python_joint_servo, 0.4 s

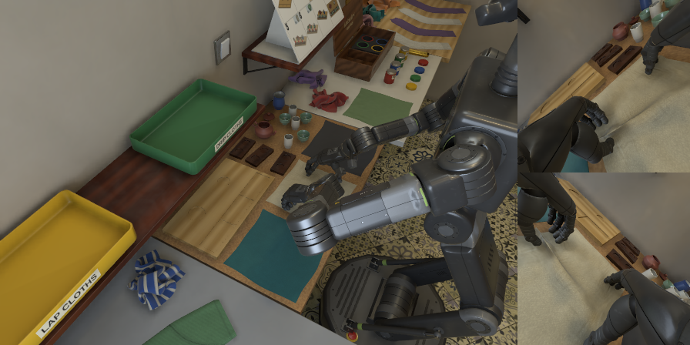R joints 14 28 -53 107 2 -64 49, 382 -85 13, 1 3 -100, 98 20 2, 96, tips 15 -14 122, 21 105 125, 4 109 125, -13 107 121, -29 105 102. L joints 61 35 -111 105 10 -57 96, 401 92 14, 2 -3 -100, -98 19 -2, 28, tips 16 -27 123, 21 -68 124, 4 -72 124, -13 -70 122, -28 -72 110. Torso joints 374. Base. Camera 109 885 1047, 34 -60 -72, -87 -49 0
right.servo_j([0.251, 0.497, -0.921, 1.867, 0.032, -1.118, 0.852])
right.gripper.move(0.096)
right.move_thumb(0.015, -0.014, 0.122)
right.move_index(0.021, 0.105, 0.125)
right.move_middle(0.004, 0.109, 0.125)
right.move_ring(-0.013, 0.107, 0.121)
right.move_little(-0.029, 0.105, 0.102)
left.servo_j([1.069, 0.603, -1.936, 1.824, 0.174, -1.002, 1.674])
left.gripper.move(0.028)
left.move_thumb(0.016, -0.027, 0.123)
left.move_index(0.021, -0.068, 0.124)
left.move_middle(0.004, -0.072, 0.124)
left.move_ring(-0.013, -0.070, 0.122)
left.move_little(-0.028, -0.072, 0.110)
torso.move(0.374)
base.move(0.000, 0.000, 0.000)

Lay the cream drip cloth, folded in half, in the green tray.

right.servo_j([0.261, 0.509, -0.923, 1.900, 0.047, -1.149, 0.854])
right.move_thumb(0.015, -0.008, 0.125)
right.move_index(0.021, 0.102, 0.126)
right.move_middle(0.004, 0.105, 0.126)
right.move_ring(-0.012, 0.100, 0.121)
right.move_little(-0.028, 0.100, 0.105)
left.servo_j([1.102, 0.609, -1.956, 1.857, 0.187, -1.020, 1.688])
left.gripper.move(0.032)
left.move_thumb(0.015, -0.022, 0.124)
left.move_index(0.021, -0.070, 0.125)
left.move_middle(0.004, -0.072, 0.125)
left.move_ring(-0.013, -0.068, 0.122)
left.move_little(-0.028, -0.070, 0.110)
